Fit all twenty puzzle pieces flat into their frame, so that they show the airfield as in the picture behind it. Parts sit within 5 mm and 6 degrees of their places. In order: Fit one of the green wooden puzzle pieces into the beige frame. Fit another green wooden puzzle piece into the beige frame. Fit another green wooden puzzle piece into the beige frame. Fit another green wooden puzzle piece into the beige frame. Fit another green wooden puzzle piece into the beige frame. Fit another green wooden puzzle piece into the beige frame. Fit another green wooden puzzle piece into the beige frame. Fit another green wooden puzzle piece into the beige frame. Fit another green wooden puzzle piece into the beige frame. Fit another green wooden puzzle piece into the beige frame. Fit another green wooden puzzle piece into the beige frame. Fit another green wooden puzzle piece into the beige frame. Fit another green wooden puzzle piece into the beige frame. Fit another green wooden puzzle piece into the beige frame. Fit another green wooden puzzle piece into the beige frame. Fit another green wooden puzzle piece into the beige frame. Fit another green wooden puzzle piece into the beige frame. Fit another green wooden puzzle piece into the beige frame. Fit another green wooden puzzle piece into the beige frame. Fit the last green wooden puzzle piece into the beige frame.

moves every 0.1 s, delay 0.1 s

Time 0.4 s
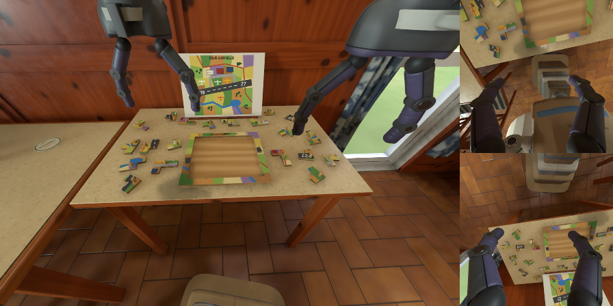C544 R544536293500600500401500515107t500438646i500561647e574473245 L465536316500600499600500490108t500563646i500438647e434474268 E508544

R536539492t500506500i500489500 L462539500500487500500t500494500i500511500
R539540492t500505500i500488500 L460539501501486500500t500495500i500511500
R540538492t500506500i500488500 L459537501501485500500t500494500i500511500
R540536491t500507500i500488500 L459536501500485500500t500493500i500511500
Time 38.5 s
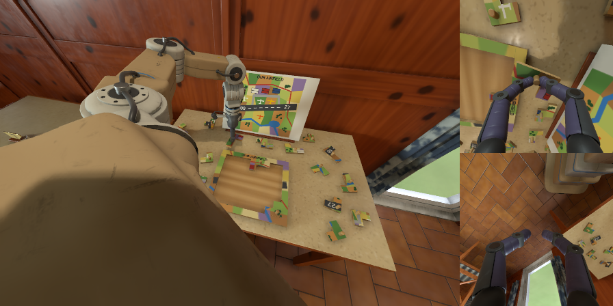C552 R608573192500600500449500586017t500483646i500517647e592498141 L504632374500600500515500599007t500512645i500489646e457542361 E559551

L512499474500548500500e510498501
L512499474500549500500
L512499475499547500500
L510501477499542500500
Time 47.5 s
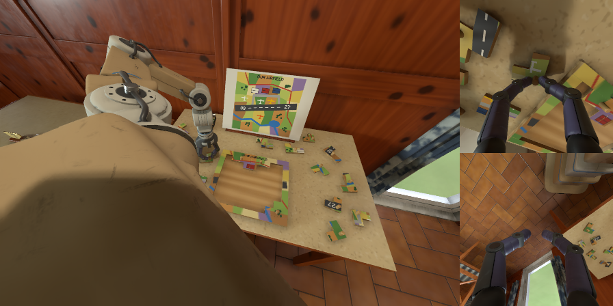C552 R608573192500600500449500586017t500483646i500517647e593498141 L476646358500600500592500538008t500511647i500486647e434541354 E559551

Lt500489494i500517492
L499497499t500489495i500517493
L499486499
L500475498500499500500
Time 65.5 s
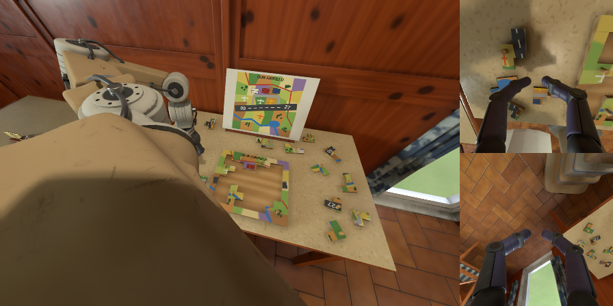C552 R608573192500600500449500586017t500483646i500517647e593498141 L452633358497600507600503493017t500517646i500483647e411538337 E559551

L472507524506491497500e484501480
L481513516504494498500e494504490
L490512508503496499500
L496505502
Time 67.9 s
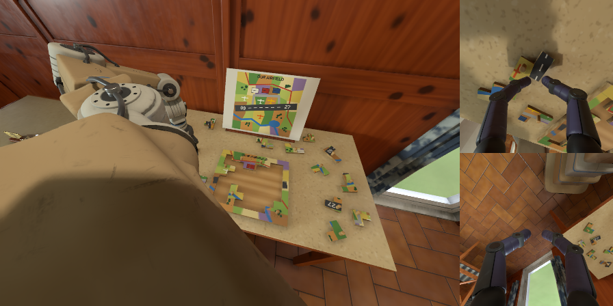C552 R608573192500600500449500586017t500483646i500517647e593498141 L450642364500600500592500539017t500517646i500483647e414540341 E559551

L500509499
L500506499
L499504499
hold
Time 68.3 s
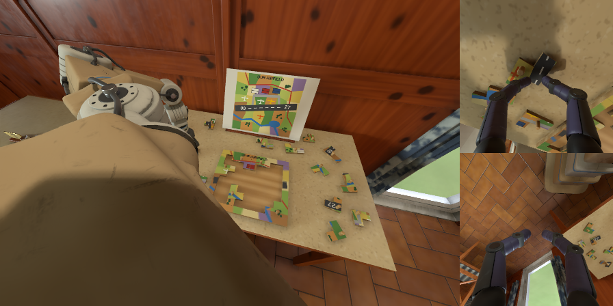C552 R608573192500600500449500586017t500483646i500517647e593499141 L451645364500600500592500538017t500517646i500483647e416541342 E559551

hold
hold
Lt500496500i500505500
hold
Lt500496500i500505500
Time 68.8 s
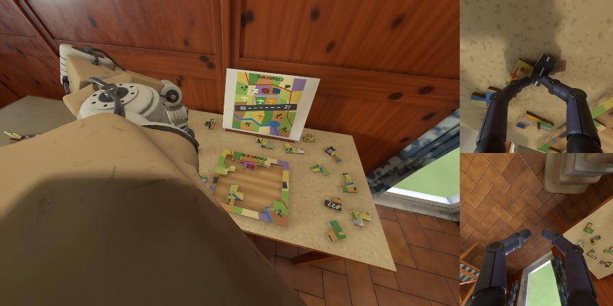C552 R608573192500600500449500586017t500483646i500517647e593499141 L450646364500600500592500538012t500514646i500486647e415541342 E559551

Lt500496500i500505500
Lt500496500i500505500
Lt500496500i500505500
Lt500496500i500505500
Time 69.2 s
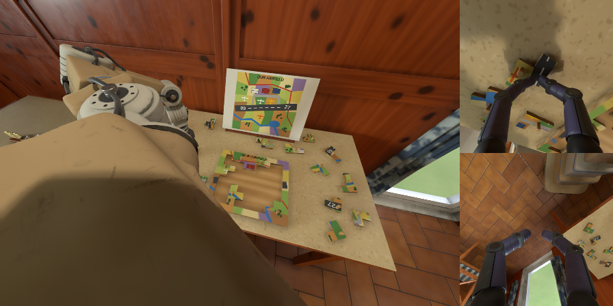C552 R608573192500600500449500586017t500483646i500517647e593499141 L450646364500600500592500538002t500510646i500492647e415541342 E559551

Lt500496500i500504500
L500492498t500499500i500501499
L500481498t500496498i500507497
L504474496500498500500t500496498
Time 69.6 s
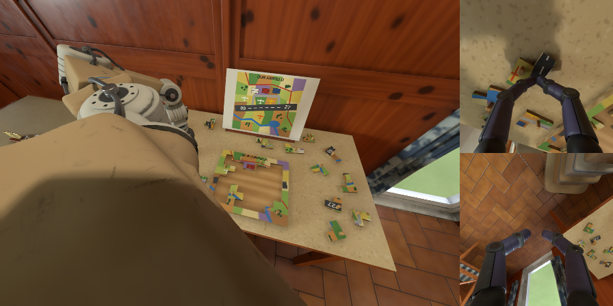C552 R608573192500600500449500586017t500483646i500517647e593499141 L451641364500600500592500539000t500507646i500494646e414541340 E559551

L510474492500493500500t500493497i500512495
L523479485500483500500t500497499i500506498
L539485477500472500500
L550491470499466500500i500505498
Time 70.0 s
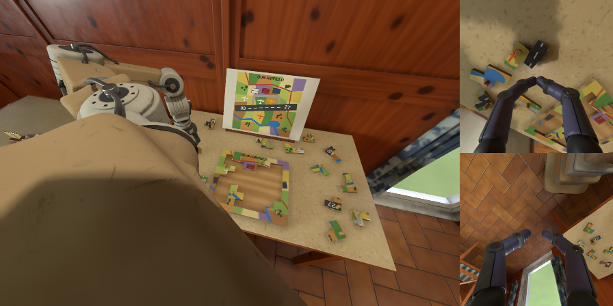C552 R608573192500600500449500586017t500483646i500517647e593499142 L461634358500600501580499560000t500507646i500495647e416540342 E559551

L554495466499462500500t500497499i500505498
L554497465499461500500
L554498465499461500500
L555498465500460500500t500498499
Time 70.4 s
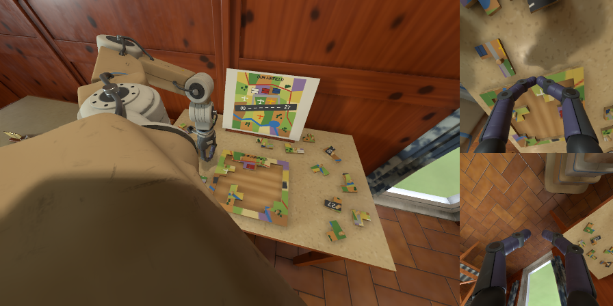C552 R608573192500600500449500586017t500483646i500517647e593498141 L487633342500600500529500596000t500508646i500495647e439540357 E559551

L555499465500460500500i500504498
L552500467499462499500e576499509
L546501471499466499500e565500501
L535504477500473499500
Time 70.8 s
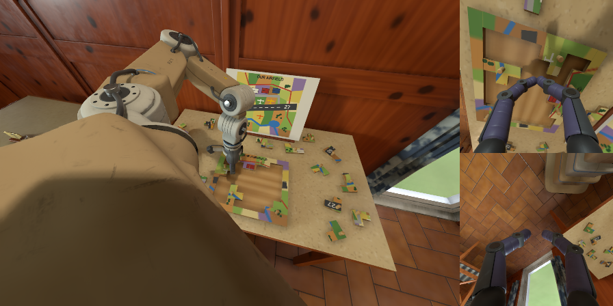C552 R608573192500600500449500586017t500483646i500517647e592498141 L506633330500600500482500598000t500508646i500495646e471540361 E559551

L523509484500482499500
L512513492499491499500
L504515497
L500511499500499500500
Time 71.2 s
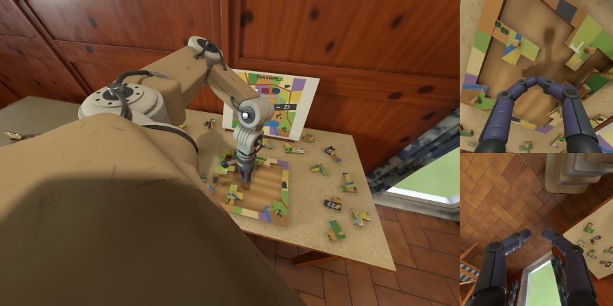C552 R608573192500600500449500586017t500483646i500517647e592498141 L513639326500600500465500594000t500508646i500495646e481544360 E559551

L499504500
hold
hold
hold
hold
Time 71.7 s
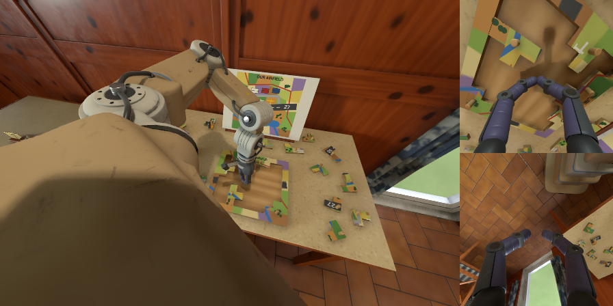C552 R608573192500600500449500586017t500483646i500517647e592498141 L513640326500600500464500593000t500508646i500495646e481545359 E559551

hold
L498499500
hold
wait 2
L492493503500501500500t500499499i500502499
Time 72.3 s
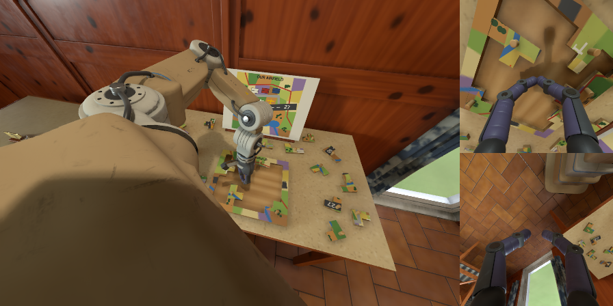C552 R608573192500600500449500586017t500483646i500517647e592498141 L513640326500600500464500593000t500508646i500495646e481545360 E559551

L483488508500502501500t500504499i500496499
L469489517500504502500t500510500i500489500
L458493524500506502500t500511500i500487500
L451496527500507503500t500507501i500490501
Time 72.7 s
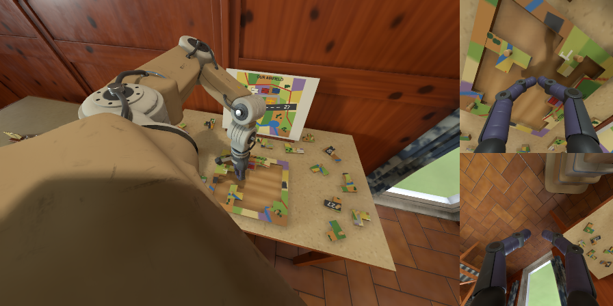C552 R608573192500600500449500586017t500483646i500517647e592499141 L503637331498600500469500595009t500514646i500489646e465542362 E559551

L448498529500507503500
L447498529500507503500i500499500
L448498528500507504500
L449499528500507504500
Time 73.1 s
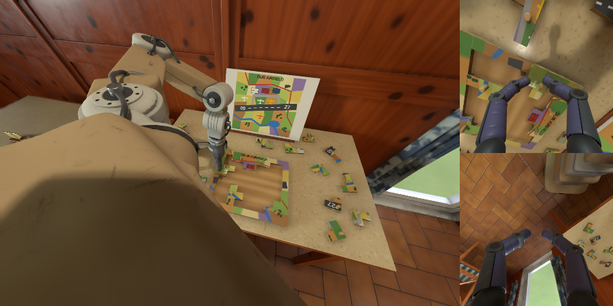C552 R608573192500600500449500586017t500483646i500517647e593499141 L481636344494600500479499598020t500519646i500482647e438540356 E559551

L449499528499507503500t500499500i500501500
L449499528500507503500e462499476
L450500527500507503500
L454501525500506503500
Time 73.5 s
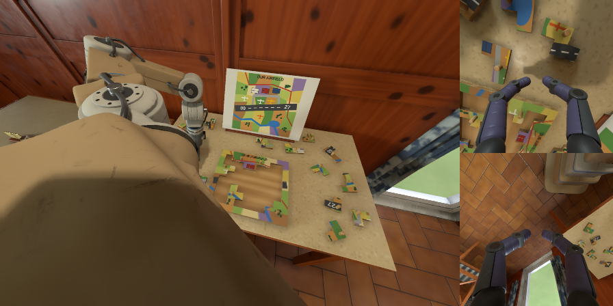C552 R608573192500600500449500586017t500483646i500517647e593499141 L459636357490599499489500599019t500518646i500483646e421539346 E559551

L461501522500505503500
L472504515501504503500
L484506508501503502500
L492504503
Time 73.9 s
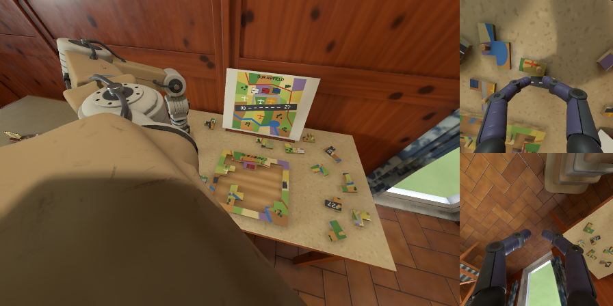C552 R608573192500600500449500586017t500483646i500517647e593498141 L443639366486599499496500600018t500518646i500483646e417538343 E559551

hold
hold
L500498499
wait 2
L501498499
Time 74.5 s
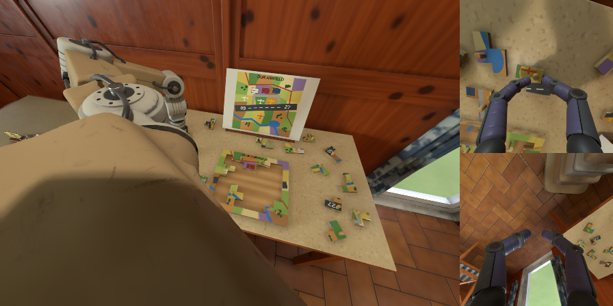C552 R608573192500600500449500586017t500483646i500517647e593498141 L443639366486599500497500600018t500518646i500483646e417538343 E559551

hold
hold
hold
L500505498
L500512497
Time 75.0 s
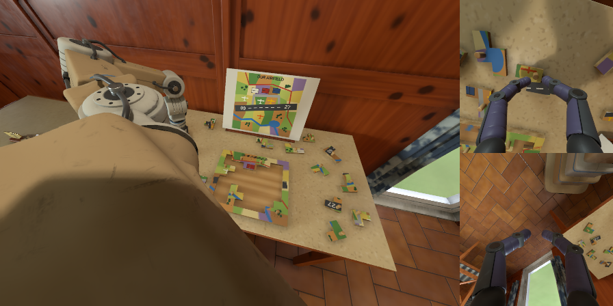C552 R608573192500600500449500586017t500483646i500517647e593498141 L443639366486599500497500600018t500518646i500483646e417539344 E559551

L500513498
L500510499
L499506499
L499503498
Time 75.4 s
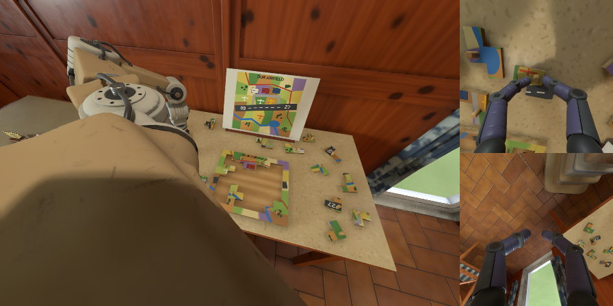C552 R608573192500600500449500586017t500483646i500517647e593498141 L443645366486599500496500600018t500518646i500483646e420539345 E559551

L500501498
hold
hold
Lt500495500i500505500
hold
